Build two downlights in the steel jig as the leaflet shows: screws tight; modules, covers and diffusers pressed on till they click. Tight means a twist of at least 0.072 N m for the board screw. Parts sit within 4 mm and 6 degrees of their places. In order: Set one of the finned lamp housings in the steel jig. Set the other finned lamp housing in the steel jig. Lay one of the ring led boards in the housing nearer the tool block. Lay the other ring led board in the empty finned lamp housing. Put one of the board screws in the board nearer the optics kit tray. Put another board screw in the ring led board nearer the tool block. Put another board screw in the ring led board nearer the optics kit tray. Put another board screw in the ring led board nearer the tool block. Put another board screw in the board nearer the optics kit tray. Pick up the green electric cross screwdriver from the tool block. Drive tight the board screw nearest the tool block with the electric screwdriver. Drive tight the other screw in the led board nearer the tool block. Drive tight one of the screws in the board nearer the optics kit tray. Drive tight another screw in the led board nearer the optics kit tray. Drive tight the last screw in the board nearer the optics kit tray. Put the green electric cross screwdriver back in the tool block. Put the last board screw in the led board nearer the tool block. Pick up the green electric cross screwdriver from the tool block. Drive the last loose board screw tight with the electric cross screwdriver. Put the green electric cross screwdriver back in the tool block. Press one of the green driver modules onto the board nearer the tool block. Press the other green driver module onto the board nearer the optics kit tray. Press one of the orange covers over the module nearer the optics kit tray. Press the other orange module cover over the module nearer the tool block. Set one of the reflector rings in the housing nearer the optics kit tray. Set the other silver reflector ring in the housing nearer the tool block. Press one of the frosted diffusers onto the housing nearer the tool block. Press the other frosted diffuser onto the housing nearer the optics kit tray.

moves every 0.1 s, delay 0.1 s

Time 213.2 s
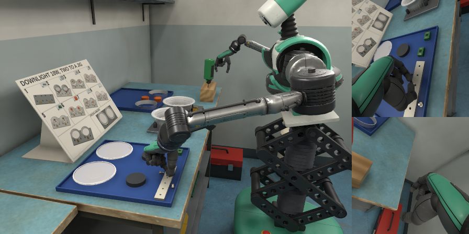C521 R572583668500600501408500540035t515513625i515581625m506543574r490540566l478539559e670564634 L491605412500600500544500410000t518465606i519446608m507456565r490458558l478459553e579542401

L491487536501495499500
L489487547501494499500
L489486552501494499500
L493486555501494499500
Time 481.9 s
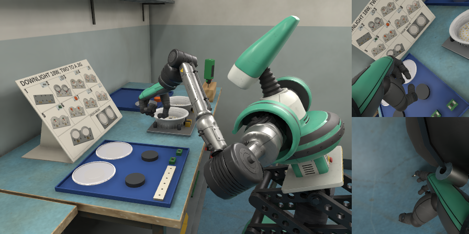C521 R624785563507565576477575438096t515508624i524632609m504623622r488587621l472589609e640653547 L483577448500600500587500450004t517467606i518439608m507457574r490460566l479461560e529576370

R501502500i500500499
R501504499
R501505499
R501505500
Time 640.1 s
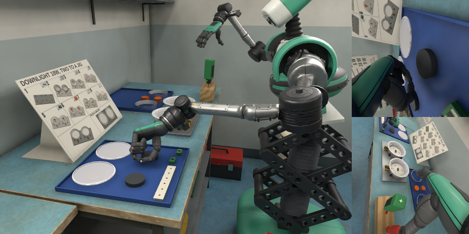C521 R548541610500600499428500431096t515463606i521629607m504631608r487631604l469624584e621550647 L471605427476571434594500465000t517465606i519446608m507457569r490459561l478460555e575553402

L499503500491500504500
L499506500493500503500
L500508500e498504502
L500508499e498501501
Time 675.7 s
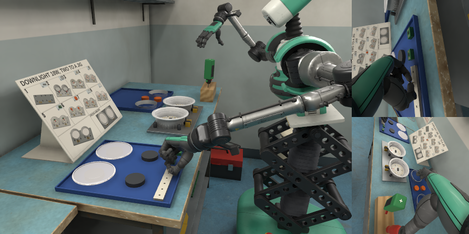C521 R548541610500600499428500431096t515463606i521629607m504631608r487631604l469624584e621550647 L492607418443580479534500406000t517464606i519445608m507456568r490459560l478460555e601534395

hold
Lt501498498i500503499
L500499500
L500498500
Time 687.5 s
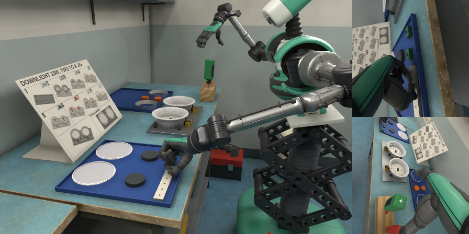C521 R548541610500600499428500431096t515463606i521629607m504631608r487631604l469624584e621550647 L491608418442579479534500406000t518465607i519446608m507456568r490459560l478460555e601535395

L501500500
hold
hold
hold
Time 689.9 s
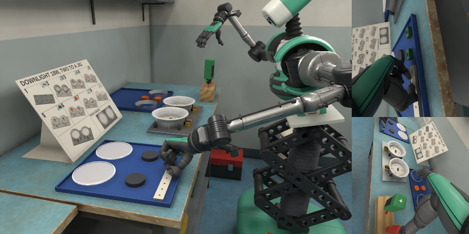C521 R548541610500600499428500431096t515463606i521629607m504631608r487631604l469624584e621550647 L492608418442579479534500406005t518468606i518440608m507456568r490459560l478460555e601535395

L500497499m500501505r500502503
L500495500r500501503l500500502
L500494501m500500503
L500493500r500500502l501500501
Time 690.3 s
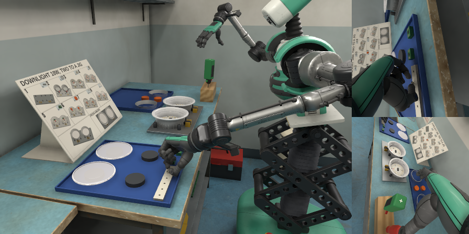C521 R548541610500600499428500431096t515463606i521629607m504631608r487631604l469624584e621550647 L492606418442579479534500406005t518467606i518438608m507457573r490460564l478460558e602534395

L500493500l501500501
L501494500
Ll500501501
hold
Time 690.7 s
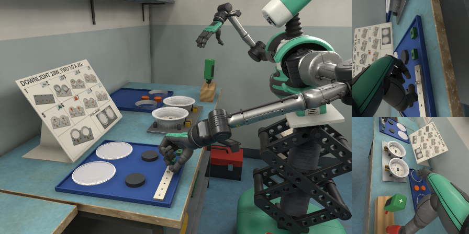C521 R548541610500600499428500431096t515463606i521629607m504631608r487631604l469624584e621550647 L492604418442579479534500406005t518468606i518438608m507457574r490460566l478460559e602533395

hold
L499491500501499497500
L499483500503499494500l501500500
L499485499505498489500
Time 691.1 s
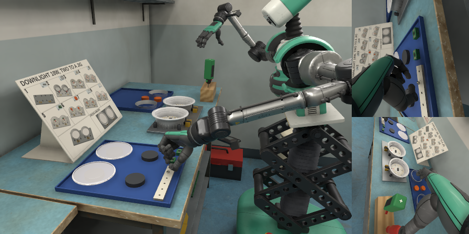C521 R548541610500600500428500431096t515463606i521629607m504631608r487631604l469624584e621550647 L492602418444581479535500406005t518468606i518438608m507457574r490460566l478461559e602533395

L499493499506498485500
L499498500507498483500
L499499500507497483500
L498499500507497482500
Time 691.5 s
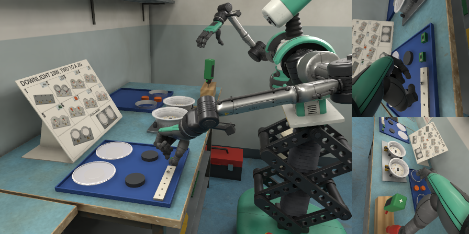C521 R548541610500600499428500431096t515463606i521629607m504631608r487631604l469624584e621550647 L492599418463592486538501407005t518468606i518438608m507457574r490460566l479461559e597533395

L498499500507497482500
L499500500507498483500
L499502499507498484500
L499505499505498487500
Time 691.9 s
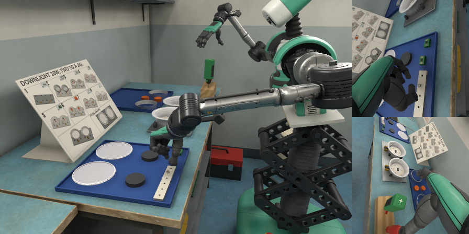C521 R548541610500600499428500431096t515463606i521629607m504631608r487631604l469624584e621550647 L492600418488599495541501409005t518468606i518438608m507457574r490460566l479461559e588537397

L499508500504498490500
hold
L500502500
hold
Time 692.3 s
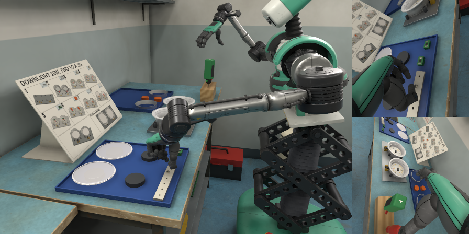C521 R548541610500600499428500431096t515463606i521629607m504631608r487631604l469624584e621550647 L492602418500600500543500410005t518468606i518438608m507457574r490460566l479461559e582540398

hold
L500505499
L500511498
L500513499500499499500
L500512499
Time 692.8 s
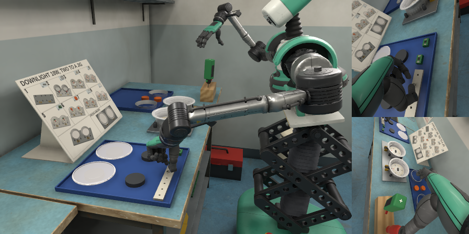C521 R548541610500600499428500431096t515463606i521629607m504631608r487631604l469624584e621550647 L492605418500600500543500410005t518468606i518438608m507457574r490460566l479461559e581541398

L500510500
L501507500
L501504500
hold
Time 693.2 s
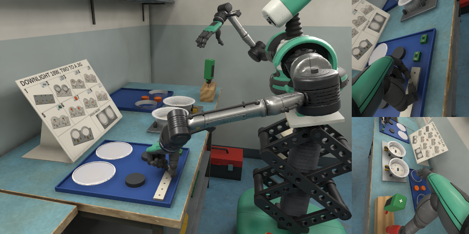C521 R548541610500600499428500431096t515463606i521629607m504631608r487631604l469624584e621550647 L492609418500600500544500410005t518468606i518438608m507457574r490460566l479461559e580541399

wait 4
L500499501
hold
hold
L500499500
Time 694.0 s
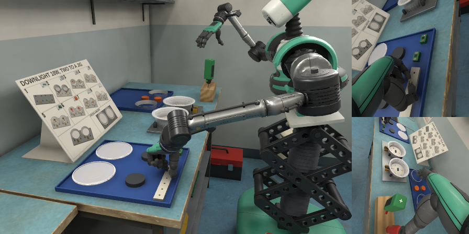C521 R548541610500600499428500431096t515463606i521629607m504631608r487631604l469624584e621550647 L493609418500600500544500410005t518468606i518438608m507457574r490460566l479461559e580541399

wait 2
L500500500
L500501500
hold
L500501500
hold
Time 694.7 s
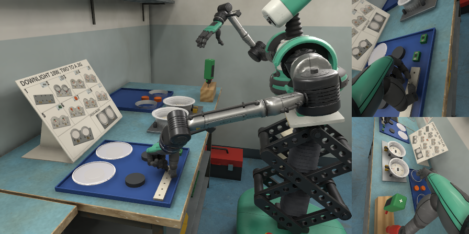C521 R548541610500600499428500431096t515463606i521629607m504631608r487631604l469624584e621550647 L492609418500600500544500410005t518468606i518438608m507457574r490460566l479461559e580542399

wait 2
L500500500
L500501500
Lt499500500
L501502500
hold
Li499500501
L500501499
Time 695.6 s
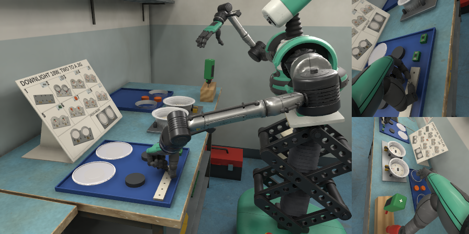C521 R548541610500600499428500431096t515463606i521629607m504631608r487631604l469624584e621550647 L492610418500600500544500410005t517467606i518439607m507457574r490460566l479461559e580542399

hold
hold
hold
L500499499
Li499499501
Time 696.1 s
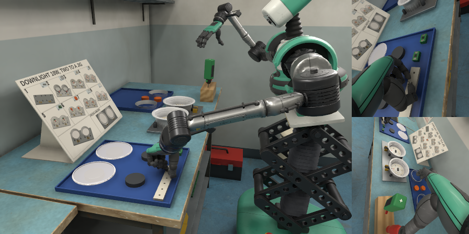C521 R548541610500600499428500431096t515463606i521629607m504631608r487631604l469624584e621550647 L492610418500600500544500410005t517467606i518439607m507457574r490460566l479461559e580542399

L500498499
L500497500
L500496500
L501497500i500500499
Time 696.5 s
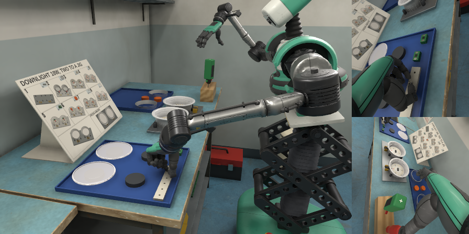C521 R548541610500600499428500431096t515463606i521629607m504631608r487631604l469624584e621550647 L492609418500600500544500410005t517467606i518438608m507457574r490460566l479461559e580542399

L501498500
L500499500
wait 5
L499500499
hold
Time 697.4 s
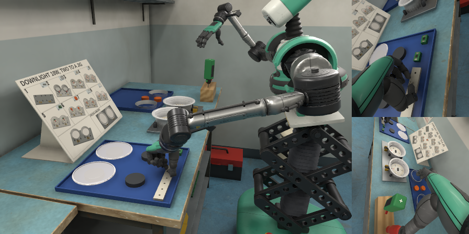C521 R548541610500600499428500431096t515463606i521629607m504631608r487631604l469624584e621550647 L492608418500600500544500410005t517468606i518438607m507457574r490460566l479461559e581541399

hold
hold
Lt500495500i500505500
hold
hold
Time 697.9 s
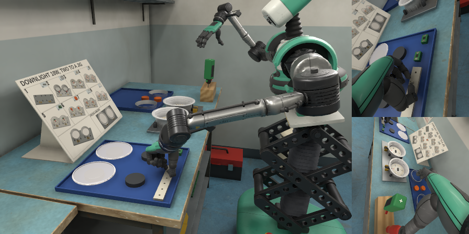C521 R548541610500600499428500431096t515463606i521629607m504631608r487631604l469624584e621550647 L492608417500600500544500410004t517467606i518439608m507457574r490460566l479461559e580542399

Li500505500
Li500505500
hold
Lt500501499i500501499
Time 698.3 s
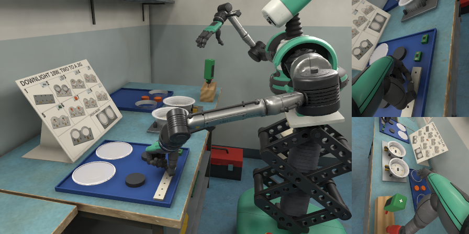C521 R548541610500600499428500431096t515463606i521629607m504631608r487631604l469624584e621550647 L492608417500600500544500410000t517463606i518444608m507457574r490460566l479461559e580542399

Lt501498497i501502498m500500497r500499498l500500498
Lr500500497
Lt501496498i501503499m500500497l501500497
Lm500500497r500500497
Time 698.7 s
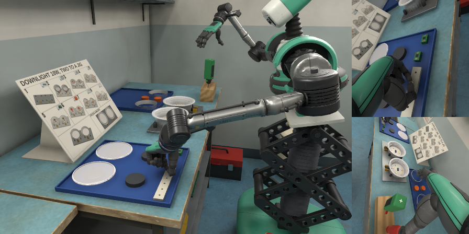C521 R548541610500600499428500431096t515463606i521629607m504631608r487631604l469624584e621550647 L492608417500600500544500410000t518464606i519445607m507457572r490460564l479461558e580542399

Lm500500497r500500497l501499498
Lm500500497l500500498
Lt500498499i500502499m500500499r500500499l500500499
Lt500500499i500500499m500500502r500500502l500501501
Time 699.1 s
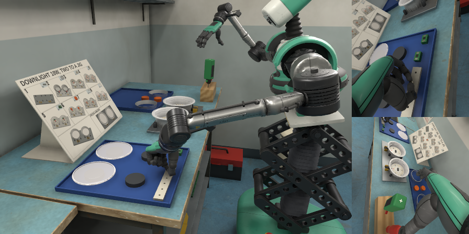C521 R548541610500600499428500431096t515463606i521629607m504631608r487631604l469624584e621550647 L492608417500600500544500410000t518464606i519445608m507457569r490460561l479460555e580542399

Lt500501500i500499500r500500502
Lt500502500i500498500
Lt500503500i500497500
Lt500504500i499494500m500500501r500500501l500500501
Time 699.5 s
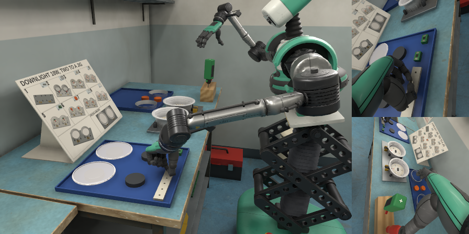C521 R548541610500600499428500431096t515463606i521629607m504631608r487631604l469624584e621550647 L492608417500600500544500410000t518464605i519445607m507457570r490460563l479461556e580542399

Lt500502500m500500502r500500502l500500502
Lt500501501m500500503
Lr500500502
Ll500500502
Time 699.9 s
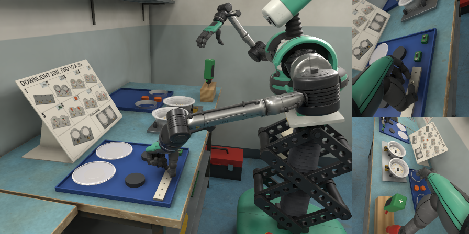C521 R548541610500600499428500431096t515463606i521629607m504631608r487631604l469624584e621550647 L492608417500600500544500410005t518468606i518438607m507457573r490460564l478461558e580542399

Lr500499501
hold
L500499500
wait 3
L501499501
L502499501
L502500500
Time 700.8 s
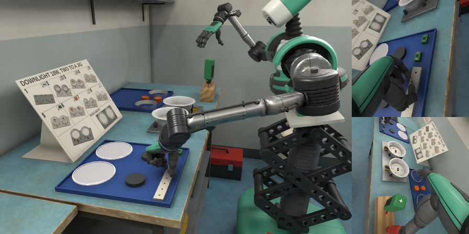C521 R548541610500600499428500431096t515463606i521629607m504631608r487631604l469624584e621550647 L492608417500600500544500410005t518468606i518438608m507457574r490460566l478461560e580541399

hold
L501500500
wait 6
Lt500495500i500505500
hold
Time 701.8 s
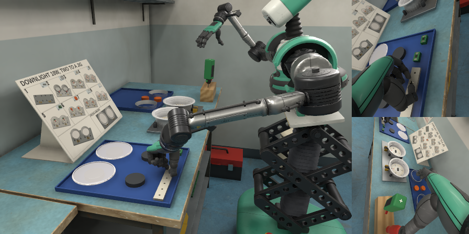C521 R548541610500600499428500431096t515463606i521629607m504631608r487631604l469624584e621550647 L493608417500600500544500410005t518468606i518438608m507457574r490460566l478461560e581541399

hold
Li501505500m499500501
Li501505500
Lt500499500
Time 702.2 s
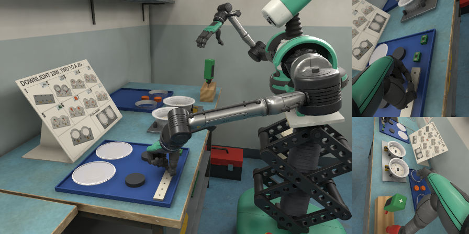C521 R548541610500600499428500431096t515463606i521629607m504631608r487631604l469624584e621550647 L493608417500600500544500410000t518463606i518443608m507457574r490460566l478461560e581541399

Lt500501499i500501499
Lt500498497i500502498m500500497r500500498l501500498
Lr500500497
Lt501495498i501504499m500500497l501499497
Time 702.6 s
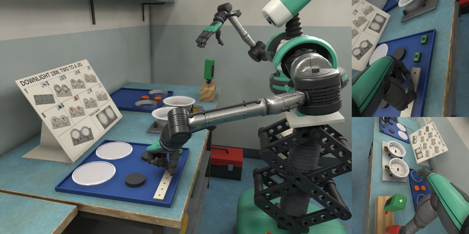C521 R548541610500600499428500431096t515463606i521629607m504631608r487631604l469624584e621550647 L493608417500600500544500410000t517464606i519445608m506457574r490460565l478461559e581541399

Lm500500497r500500497l501500497
Lm500500497r500500497
Li500504498m500500497l500500498
Lm500500497r500500497l500500498
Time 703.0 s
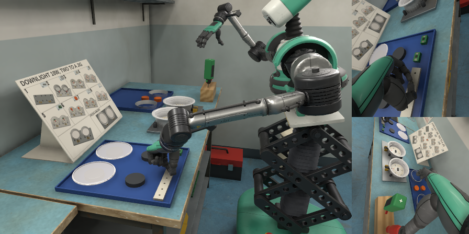C521 R548541610500600499428500431096t515463606i521629607m504631608r487631604l469624584e621550647 L493608418500600500544500410000t518464606i520445608m506457570r490460562l479461556e581541399

L500499499
Lt501496498m500500497r500499498l500499498
hold
L500499500
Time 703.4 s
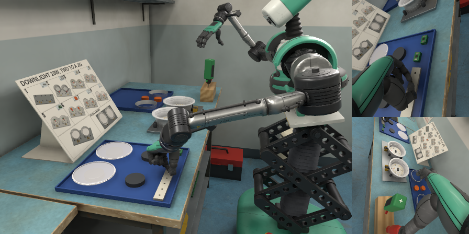C521 R548541610500600499428500431096t515463606i521629607m504631608r487631604l469624584e621550647 L493608417500600500544500410000t518464607i519445608m506457567r490460559l479461554e581541399

Lm500499499r499499499l500499499
L500498500
Lt500498498i500503498m500499501r500499500l500500501
Lm500500502r500500501
